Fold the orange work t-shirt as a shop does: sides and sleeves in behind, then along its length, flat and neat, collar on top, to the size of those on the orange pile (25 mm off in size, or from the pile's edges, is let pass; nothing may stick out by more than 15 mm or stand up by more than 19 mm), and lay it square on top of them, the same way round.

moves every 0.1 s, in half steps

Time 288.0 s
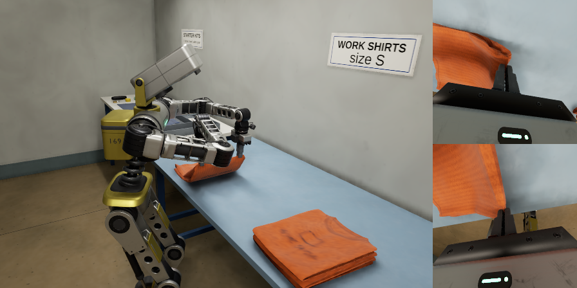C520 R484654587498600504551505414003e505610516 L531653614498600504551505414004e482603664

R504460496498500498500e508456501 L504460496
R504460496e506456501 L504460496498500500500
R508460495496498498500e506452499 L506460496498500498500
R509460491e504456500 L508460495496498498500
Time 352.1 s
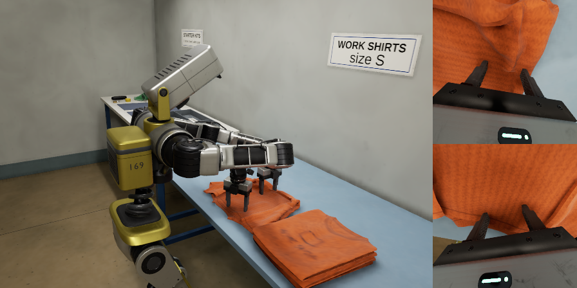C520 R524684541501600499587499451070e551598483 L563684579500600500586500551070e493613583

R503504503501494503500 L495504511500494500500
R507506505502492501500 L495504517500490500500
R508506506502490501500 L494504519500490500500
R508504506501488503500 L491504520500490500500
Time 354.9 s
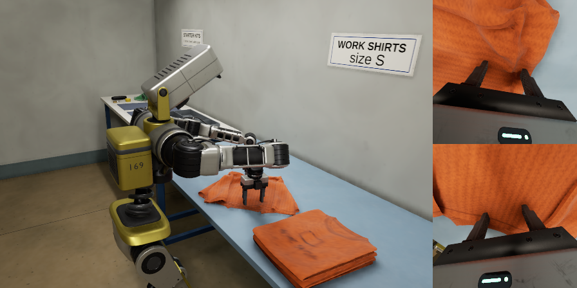C520 R544684554501600501595499533070e549600488 L542684607501600500519500598070e471616611

R520506504501480503500 L478510506499480502500
R518508504501480503500 L479510504501480503500
R518508504499480502500 L478508501501480503500
R517506505499480502500 L477508498499480502500
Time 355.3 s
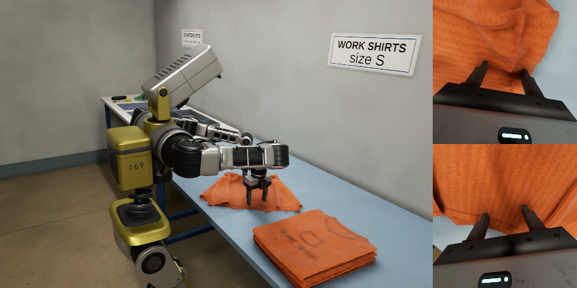C520 R547684555501600501589499546070e549601488 L537684608501600500504499600070e467617613

R517508505499480502500 L477510498499480502500
R516508507499480502500 L477508498499480502500
R514508508497480501500 L477508498499482502500
R511508509497482501500 L476508500499482502500
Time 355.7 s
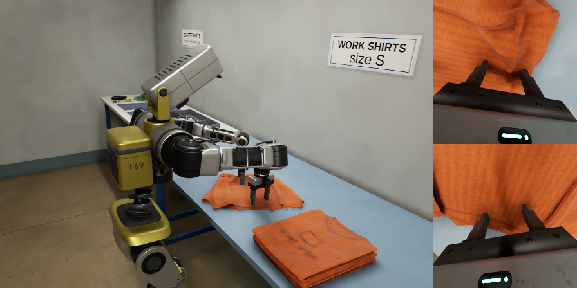C520 R551684557501600501581499559070e548602489 L533684608501600500490500600070e463617616

R508508512499482502500 L475508502499482502500
R507508514499482502500 L474508504499482502500
R506508516499482502500 L474508504499482502500
R504508517499482502500 L475508502499482502500
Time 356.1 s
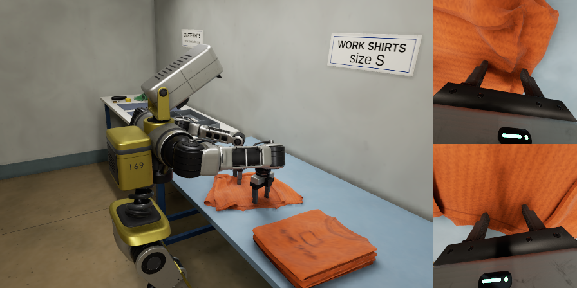C520 R552684560501600501573499569070e547603492 L528684608501600500477500597070e458618618

R504508515499482502500 L476510500499484502500
R502508514499484502500 L476510500499484502500
R502508514499484502500 L476508500499484502500
R502506514499484502500 L477508498499486502500
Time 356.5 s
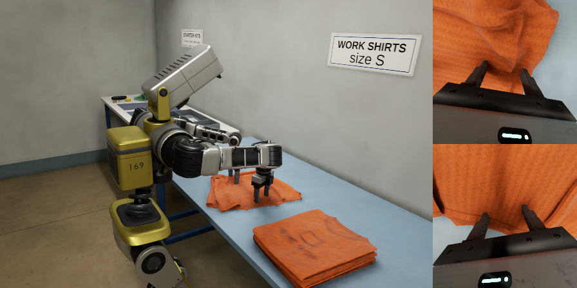C520 R553684563500600502564498577070e545604495 L524684608501600500466500594070e454618620

R501506513499486502500 L477508498499486502500
R501508512499486502500 L479508497499486502500
R501508512499486502500 L479508497499488502500
R499506513499488502500 L481508498499488502500
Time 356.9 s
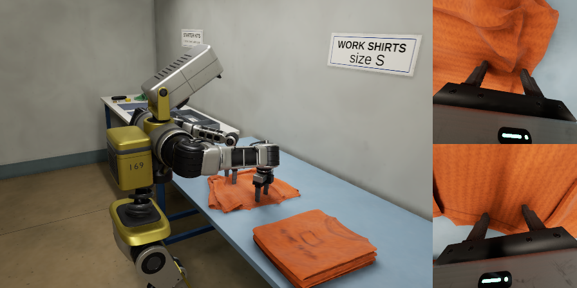C520 R554684566500600502556498583070e544605497 L520684608501600501457500590070e450618622

R500506511499488502500 L482508496499488502500
R500506511497488501500 L484508497499490502500
R498508510497490501500 L484508497499490502500
R498508505499494502500 L488508497
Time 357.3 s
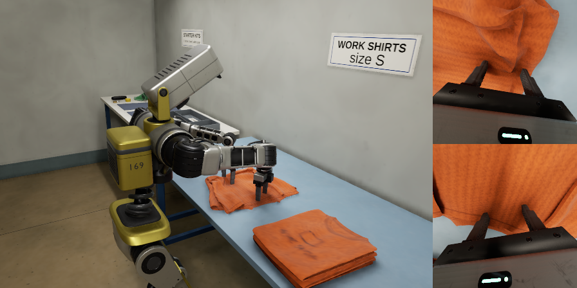C520 R554684568500600502550499586070e542606500 L517684607501600501450500587070e447619622

hold
hold
R498504499 L497506501499500502466
R498492499 L497496501
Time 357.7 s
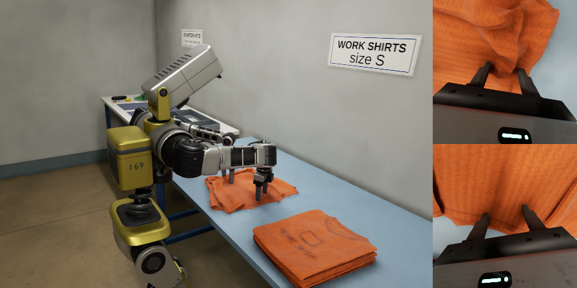C520 R554684568500600502550498587070e542606500 L516684607501600501450500586044e447619623

R501478498 L498482499
R504468495 L500472500
R505464493 L500468500
R503468493 L500472500
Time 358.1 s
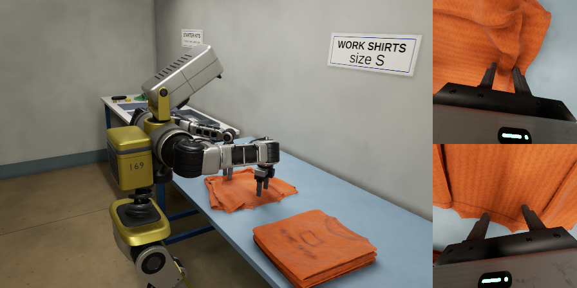C520 R555677567500600501550499587070e543602498 L516678607500600500450500586036e446617623

R504472491 L502476501
R506474487 L503476497499496502500
R507474484 L505478493499494502500
R511474474 L513480486500492500500
